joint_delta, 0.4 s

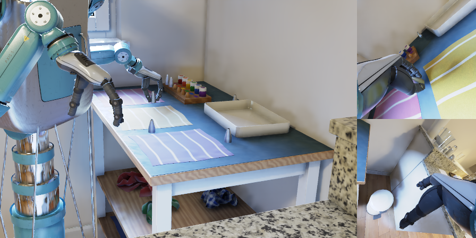R joints 24 31 -8 142 29 -114 31, 401 -250 215, 0 0 -100, 100 0 0, 96, tips 15 -12 123, 21 106 124, 4 106 125. L joints -41 0 50 131 21 -54 20, 157 525 33, 6 8 -99, -62 -78 -10, 17, tips 15 -29 124, 21 -60 125, 4 -62 125. Torso joints 336. Base. Camera 928 -1029 508, -37 88 -31, 92 40 2

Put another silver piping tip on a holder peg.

R502500499500500498500500 L478548555543556434528486t501490498i499507498m500504499
